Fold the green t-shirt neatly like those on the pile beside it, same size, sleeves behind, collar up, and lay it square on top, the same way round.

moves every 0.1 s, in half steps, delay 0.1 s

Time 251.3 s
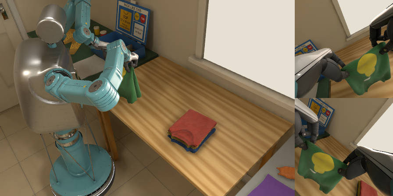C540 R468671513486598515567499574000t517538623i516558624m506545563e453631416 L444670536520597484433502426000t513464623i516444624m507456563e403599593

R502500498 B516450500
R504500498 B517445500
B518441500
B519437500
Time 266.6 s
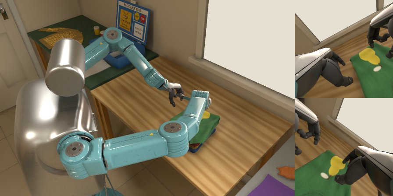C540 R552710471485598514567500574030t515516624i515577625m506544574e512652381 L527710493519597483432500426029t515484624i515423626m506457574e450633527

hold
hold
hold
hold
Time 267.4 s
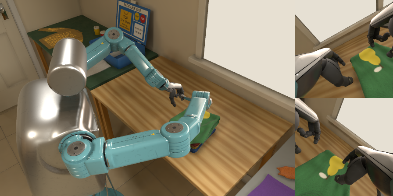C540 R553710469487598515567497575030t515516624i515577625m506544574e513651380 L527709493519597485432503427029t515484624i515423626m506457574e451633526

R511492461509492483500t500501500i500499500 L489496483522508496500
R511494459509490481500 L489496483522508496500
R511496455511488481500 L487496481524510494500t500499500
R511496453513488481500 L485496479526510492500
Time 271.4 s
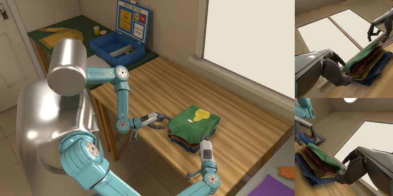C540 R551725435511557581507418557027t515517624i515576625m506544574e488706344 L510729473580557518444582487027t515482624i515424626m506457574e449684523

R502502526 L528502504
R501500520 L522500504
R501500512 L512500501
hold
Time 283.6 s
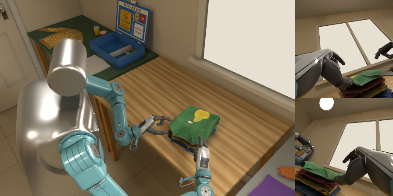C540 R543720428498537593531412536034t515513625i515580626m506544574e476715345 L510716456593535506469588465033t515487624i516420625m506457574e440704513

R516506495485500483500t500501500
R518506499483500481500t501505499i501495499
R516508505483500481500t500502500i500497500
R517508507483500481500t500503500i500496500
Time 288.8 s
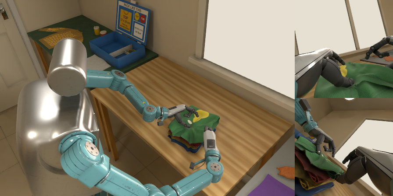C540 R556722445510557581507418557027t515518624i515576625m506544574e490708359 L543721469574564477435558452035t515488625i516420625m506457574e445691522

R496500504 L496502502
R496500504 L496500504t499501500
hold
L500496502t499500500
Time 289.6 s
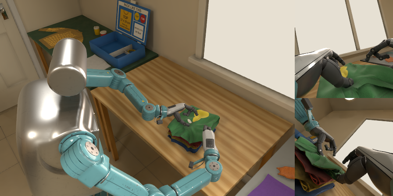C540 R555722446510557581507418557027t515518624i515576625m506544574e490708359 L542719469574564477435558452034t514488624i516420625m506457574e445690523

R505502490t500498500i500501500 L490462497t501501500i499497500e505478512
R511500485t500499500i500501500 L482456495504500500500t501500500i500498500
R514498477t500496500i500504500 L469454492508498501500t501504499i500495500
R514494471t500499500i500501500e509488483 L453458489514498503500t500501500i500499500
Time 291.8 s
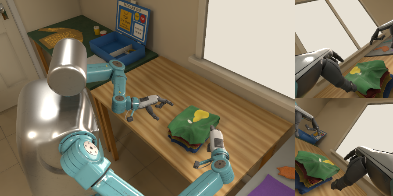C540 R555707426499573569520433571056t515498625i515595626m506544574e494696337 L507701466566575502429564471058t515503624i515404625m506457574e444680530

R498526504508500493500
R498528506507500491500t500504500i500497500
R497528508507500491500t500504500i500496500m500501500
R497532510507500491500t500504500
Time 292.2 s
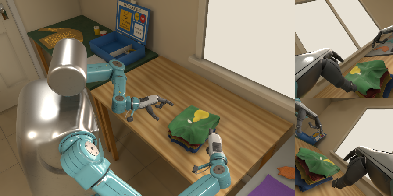C540 R555712427503569572517428568050t515502625i515591626m506543574e492700340 L507701466566575502429564471058t515503624i515404625m506457574e444680530

R497530512509500491500t500504500i500496500e489518517
R495530512510500493500t500504500i500496500
R495528514509500491500t500504500i500496500
R495528516509500491500i500496500
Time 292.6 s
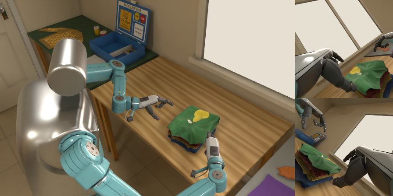C540 R554718429506564577513423563043t515507625i515586626m506544574e489705343 L507701466566575502429564471058t515503624i515404625m506457574e444680530

R495526518509500491500t500503500i500496500
R495522520508500493500t500503500i500496500
R496518522504500496500t500503500i500496500
R496514522t500503500i500497500
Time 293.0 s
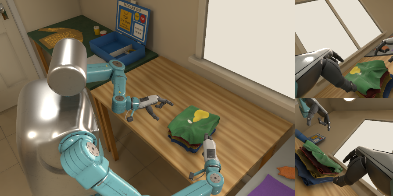C540 R553723433510558581508418557037t515511625i515582626m506544574e487709349 L507701466566575502429564471058t515503624i515404625m506457574e444680530

R498508522t500503500
R499504520t500501500i500498500
R499502514t500505499i500493499m500500498
Rt500500499i500499500m500499500
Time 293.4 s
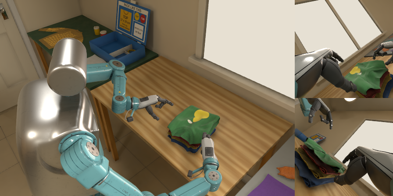C540 R553725438510558581507418557032t515514625i515578626m506544574e487710353 L507701466566575502429564471058t515503624i515404625m506457574e444680530

Rt500501500i500501500
Rm500500501
R500500498t500500501i500502500
R501498488 L497500508498500502500
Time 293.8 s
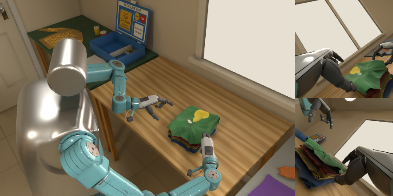C540 R552725439510558581507418557030t515515624i515577626m506543574e487710353 L507701466566575502429564471058t515503624i515404625m506457574e444680530

R500496476t500498500i500503500 L495498516t500501500i500499500
R500494468i500502500 L494496522496500502500
R502492466i500502500 L492496525496500502500t500502500i500498500
R502486468498500502500t500497500i500503500 L492498529494500504500
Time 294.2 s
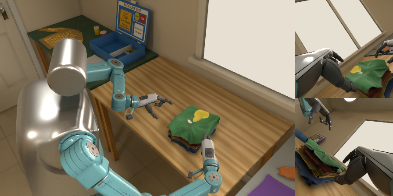C540 R553725434510558581507418557033t515514625i515580625m506544574e486710350 L506700469565576501428562470059t515504624i515403625m506457574e442679533

R502480472496500502500 L490498533494500506500t500502500i500498500e470482530
R502474474492500507500t500493500i500507500 L491496537494500504500e466478532
R502468476491500511500t500498500i500502500 L489496539494500504500t500502500i500498500
R502460478489500513500t500493500i500506500 L489496539494500506500
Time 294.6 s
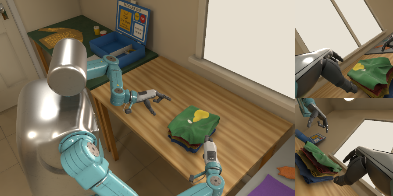C540 R553720427508561579510421560040t515509625i515585626m506544574e487707342 L504700477562578498425558467063t515506624i515400625m506457574e433675541

R503458480487500513500t500497500i500502500e517462461 L489496539494500506500t500502500i500498500
R503458484487500511500t500492500i500508500 L489496541494500504500
R501458486489500511500t500497500i500503500 L489496541494500504500t501502499i501498499
R501460488489500509500t500493500i500507500 L487496541494500506500
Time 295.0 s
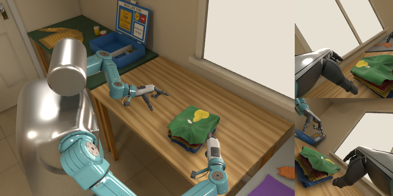C540 R553713423504568573516427567046t515505625i515589626m506544574e490701337 L502699484559580495423554465066t515508624i515398625m506457574e425672546

R503460488491500509500t500496500i500503500 L489496539494500506500t500503499i500497499
R503460492493500509500t500492500i500508500 L491496537494500504500
R502462494492498507500t500497500i500504500 L490498535494500504500t500501500i500496499
R500464494492498507500t500493499i500507499 L490498531494500504500t500501500i500496499
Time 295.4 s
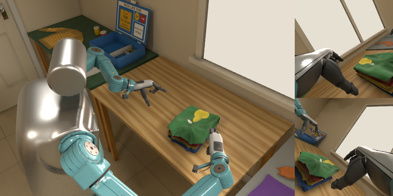C540 R554704421499573568521433571057t515498625i515596626m506544574e493694333 L499698492556582491421549463068t515511623i515399625m506457574e415668550

R500466496492500507500t500496499i500503499 L492498529496500504500t500499500i500498499e467478510
R502470498494500504500t500493498i500507498 L494498524496498504500t500501500i500497499
R502476498496500504500 L493498521
R502486500 L497498512498500502500
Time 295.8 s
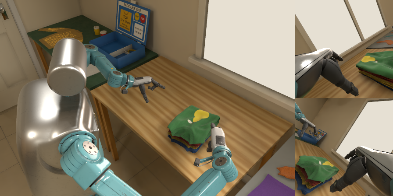C540 R554697420495577564524438575068t515490623i515604624m506544574e496688331 L497698499553584488420545461069t515511623i515397625m506457574e406664553

R500494500 L498500504
hold
hold
hold
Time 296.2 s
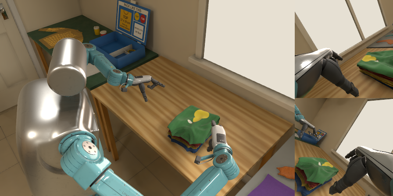C540 R554695420494577564524439575072t515488623i515606624m506544574e496688331 L497698500552584488420544461072t515512623i515394624m506457574e405663553

hold
hold
hold
hold
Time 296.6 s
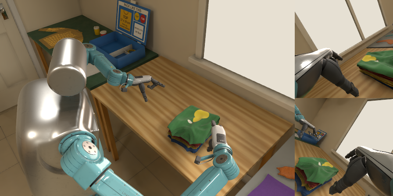C540 R554695420494577564524439575072t515488623i515606624m506544574e496688331 L497698499552584488420544461072t515512623i515394624m506457574e406663553

hold
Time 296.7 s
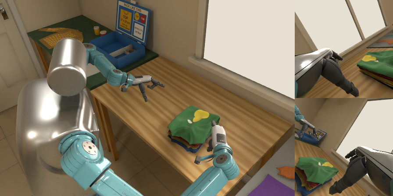C540 R554695420495577564524439575072t515488623i515606624m506544574e496688331 L497698499552584488420544461072t515512623i515394624m506457574e406663553

hold
hold
hold
hold
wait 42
done
